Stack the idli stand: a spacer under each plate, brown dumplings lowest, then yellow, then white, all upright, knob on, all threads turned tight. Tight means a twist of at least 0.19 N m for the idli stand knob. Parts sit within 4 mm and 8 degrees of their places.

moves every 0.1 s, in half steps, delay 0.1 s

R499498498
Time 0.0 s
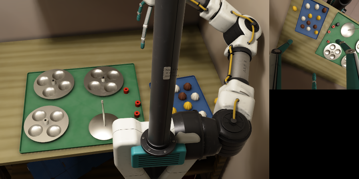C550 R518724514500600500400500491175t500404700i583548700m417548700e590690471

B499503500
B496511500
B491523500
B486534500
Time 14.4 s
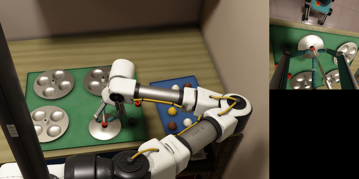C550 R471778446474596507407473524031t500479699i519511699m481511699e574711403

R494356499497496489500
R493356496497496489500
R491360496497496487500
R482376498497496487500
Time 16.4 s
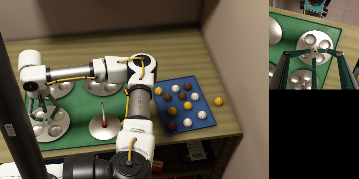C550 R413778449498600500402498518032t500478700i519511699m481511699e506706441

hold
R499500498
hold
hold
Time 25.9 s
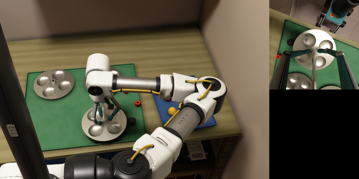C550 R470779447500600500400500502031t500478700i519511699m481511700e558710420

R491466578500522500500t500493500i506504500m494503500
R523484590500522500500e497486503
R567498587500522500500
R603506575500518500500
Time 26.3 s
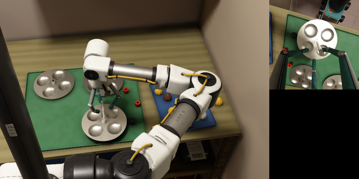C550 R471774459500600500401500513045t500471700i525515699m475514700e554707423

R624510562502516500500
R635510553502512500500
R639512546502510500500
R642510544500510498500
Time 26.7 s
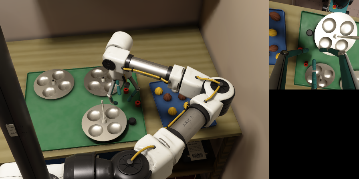C550 R490776470499600500402500522045t500471700i525515699m475514700e562707416

R642510542500512498500e551496445
R640510542500514498500e543492451
R641510540500516500500
R639508537502522500500
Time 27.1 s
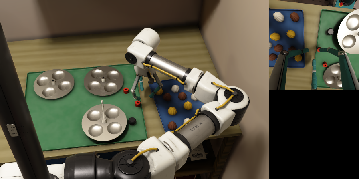C550 R514778477500600499404500528045t500471700i525515699m475514700e571707407

R626506532502522499500
R601508526502520499500
R568506515500516498500
R535504507
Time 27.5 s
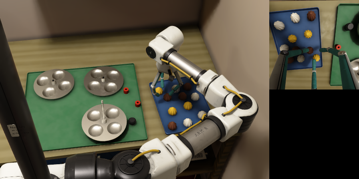C550 R533780483499600500408499539045t500471700i525515699m475514700e576706401

hold
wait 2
R498498500
hold
R498506500
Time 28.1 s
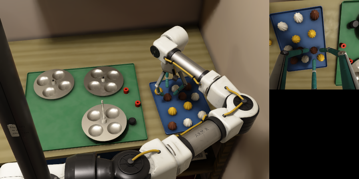C550 R537780483500600500409500542045t500471700i525515699m475514700e576707400

R499520498
R499534498t500501500m501500500
R499542498t500505499i495497499m506496498
R499540498t500502500i499499500m502499500
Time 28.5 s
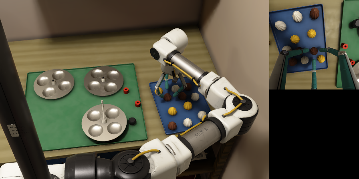C550 R537783484500600500409500542045t500471700i525515699m475514700e576708400

R497530495t500502500i498499500m502499500
R497518495t500505499i494497499m506497499
Rt500501500i499500500m501499500
R499502498i501500501m499501501
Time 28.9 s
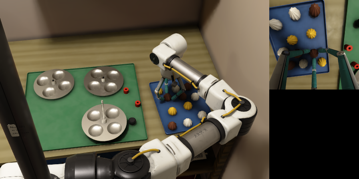C550 R536789483500600500409500542032t500477699i519512698m481511698e576710400

Rm497502501
Ri497498500m499500500
hold
Ri496498500
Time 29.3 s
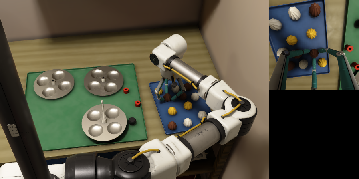C550 R537790483500600500409500542036t500475699i520511699m479512699e576710400

Ri496498500
Ri496498500m500501500
Rt500504499i496498498m505498499
Ri496497498
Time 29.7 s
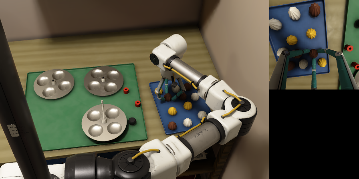C550 R537790483500600500409500542034t500475699i517510700m478512699e576710400

Rt500504499m506497499
Ri496497499
hold
Ri495498499m504498499
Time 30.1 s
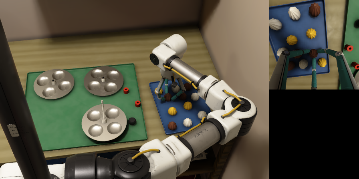C550 R537790483500600500409500542031t500476699i517509699m480511699e576710400

hold
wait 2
R499496498
R499494498
hold
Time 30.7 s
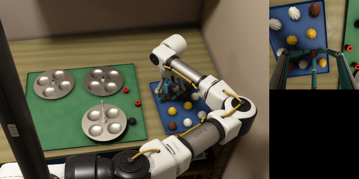C550 R536790483500600500409500542031t500476699i516510699m480511699e576710400

hold
Rm505498499
hold
Rt500503499
R497494497i495497498
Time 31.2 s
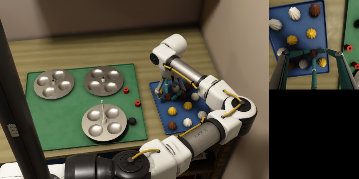C550 R537789483500600500409500542030t500477699i516510699m481511699e576710400

R493478494
R485458488500498500500i494497498m505497498e502484499
R464440470e509478490
R443432448t500504499m506497498e509478490
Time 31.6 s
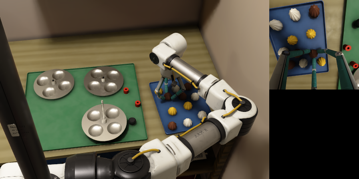C550 R536788483500600500409500542030t500477698i516510699m481511699e576709400

R421436428500498500500t500504500e512478485
R410440417m506498499e509482488
R404448408500496500500
R403448403i494496498
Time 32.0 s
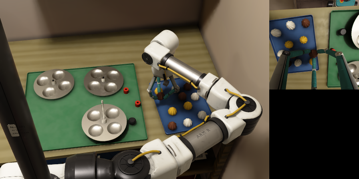C550 R525777474500600501409500541029t500477699i516510699m481511699e578705398

R406448400498496500500
R408446400498496500500
R407440402498494500500
R406438406
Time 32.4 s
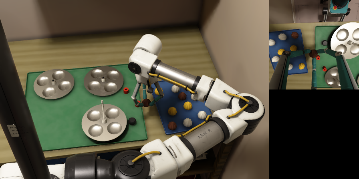C550 R512770460500600501408500539029t500478699i516509699m481511699e578703397

R404430416498494501500
R401424427e468464544
R395418440500496502500
R392416452
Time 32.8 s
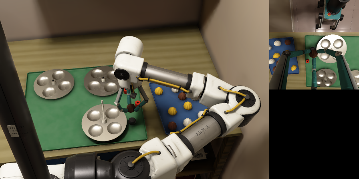C550 R497760446500600501407500536029t500478699i516509699m481511699e575699403

R390420464500496500500
R391432474
R398476480
R409524483498498500500
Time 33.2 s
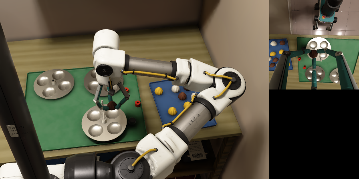C550 R478746438500600501406500534029t500478699i516509699m482511699e563692415

R432578485i494498499m505498498
R451610490e473556524
R469626492
R481626493i494497498
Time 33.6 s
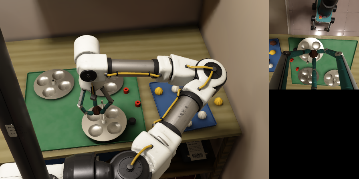C550 R465754436501600500406501534029t500478699i516510699m482511699e554695423

R487614495501500502500
R493598496
R495578497
R497560497
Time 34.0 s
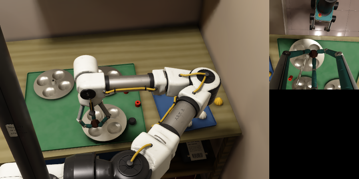C550 R463773435500600500406500534028t500478699i516509699m481511699e553706424

R497536497
R499518498
hold
hold
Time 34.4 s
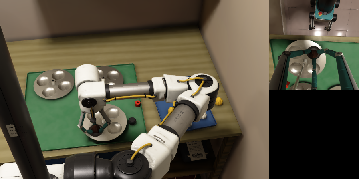C550 R462781435500600500406500534028t500478699i516509699m481511699e553711423

hold
R497498495t500502499i496498499m504499499
R497500495t500501500i499499500m501500500
Rt500499500i501500500m499500500
R497496495t500498500i501501500m499500500
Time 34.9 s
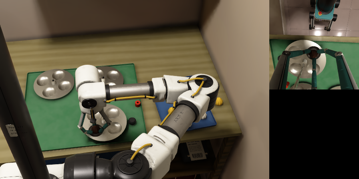C550 R462782435500600500406500534029t500478699i516510699m481511699e553711423

R499476498t500498500i501501500m498501500
R499450498500498500500t500501500i500500499m500500499
R500420500500496500500t500497500i505503500m497502500e504450501
R501396502500494500500t500495500i507504500m496503500
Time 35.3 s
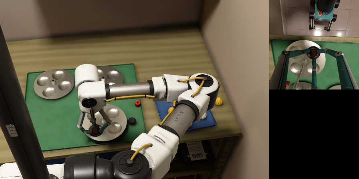C550 R462780435500600500406500533032t500476699i517510699m480512699e553710423

R507376506500492500500m496502501
R512366511500488500500i504502500m498501501
R522366520500484498500
R533374533499480498500
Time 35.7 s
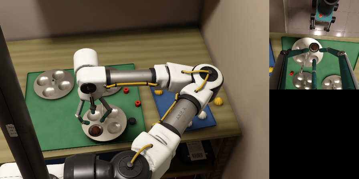C550 R463761436500600501404499529044t500471699i524514699m475514699e553699423

R549404550498476500500
R566442566498474500500
R580490576500472500500
R587526582500472498500e549526461
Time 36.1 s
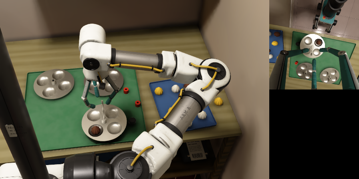C550 R470745443500600500402500517045t500471699i525515699m475514700e557692420

R591548581500472498500
R595556580500472498500
R600556577502474499500
R605554574502476499500
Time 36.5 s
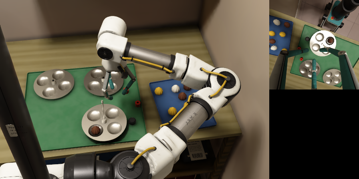C550 R485750457500600499400500502045t500471699i525515699m475514700e564696415

R608550569502476499500
R609546565502478499500
R614544562502478499500
R615542560502480500500e527512468
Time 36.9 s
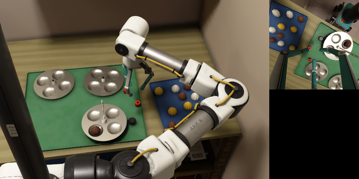C550 R503759469500600500401500488045t500471699i525515699m475514700e570701408

R617540561502480500500e524508471
R619540559500482498500
R619538559502480499500
R620538557500480498500
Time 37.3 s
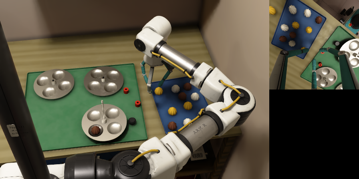C550 R519765478499600500402499478045t500471699i525515699m475514700e574703404

R619538559502480499500
R617538559502480499500
R613538558502478499500
R608536556502476499500e482510522
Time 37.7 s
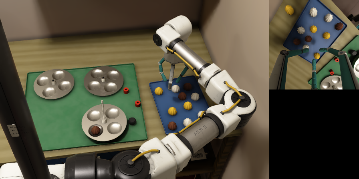C550 R541773489499600499406499466045t500471699i525515699m475514700e574705403

R592532546502474499500e482506522
R568526534500474498500
R539518518500480498500
hold
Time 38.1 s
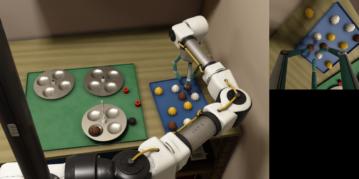C550 R557779497499600500411499454045t500471699i525515699m475514700e572706406

hold
R500496498
R499496498
hold
